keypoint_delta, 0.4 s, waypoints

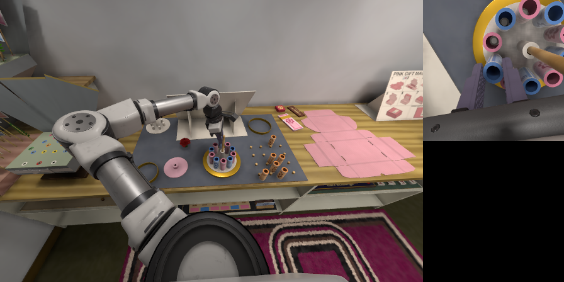R 47 491 455, 26 97 -3, -15 0 -99, 23. Base. Head -3 48. Camera 614, 0 74 67, 100 0 0

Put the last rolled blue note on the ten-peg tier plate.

R500532500502500515498500485 B500500500
